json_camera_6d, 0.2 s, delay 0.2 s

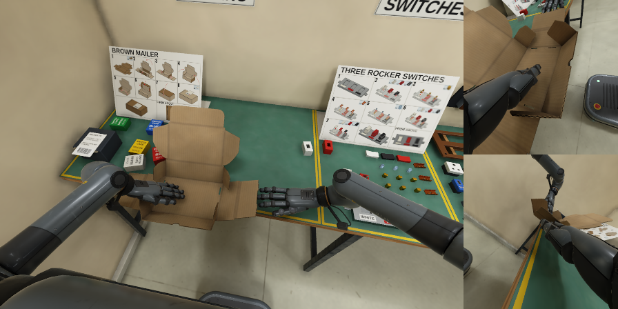R 180 197 742, -33 55 77, -93 -33 -17, 28, tips 59 103 74, 33 143 96, 6 153 101, -22 144 97. L -260 187 717, -3 81 58, -82 32 -48, 28, tips 58 -103 74, 33 -143 97, 6 -153 102, -22 -145 96. Base. Head 10 52. Camera 1515, 0 -62 -79
{"right": {"position": [0.180, 0.197, 0.742], "rotation": [-0.163, 0.769, -0.618, -0.929, -0.331, -0.167], "gripper": 0.028, "thumb": [0.059, 0.103, 0.074], "index": [0.033, 0.143, 0.096], "middle": [0.006, 0.153, 0.101], "ring": [-0.022, 0.144, 0.097]}, "left": {"position": [-0.260, 0.187, 0.717], "rotation": [0.578, 0.486, -0.656, -0.816, 0.319, -0.483], "gripper": 0.028, "thumb": [0.058, -0.103, 0.074], "index": [0.033, -0.143, 0.097], "middle": [0.006, -0.153, 0.102], "ring": [-0.022, -0.145, 0.096]}, "base": [0.000, 0.000, 0.000], "head": [0.175, 0.907]}

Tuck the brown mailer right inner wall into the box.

{"right": {"position": [0.160, 0.198, 0.752], "rotation": [-0.165, 0.770, -0.616, -0.919, -0.346, -0.187], "gripper": 0.028, "thumb": [0.058, 0.103, 0.074], "index": [0.033, 0.142, 0.097], "middle": [0.006, 0.152, 0.102], "ring": [-0.022, 0.144, 0.097]}, "left": {"position": [-0.260, 0.193, 0.721], "rotation": [0.583, 0.479, -0.657, -0.812, 0.305, -0.498], "gripper": 0.027, "thumb": [0.058, -0.103, 0.074], "index": [0.033, -0.143, 0.097], "middle": [0.006, -0.153, 0.100], "ring": [-0.022, -0.146, 0.095]}, "base": [0.000, 0.000, 0.000], "head": [0.175, 0.906]}
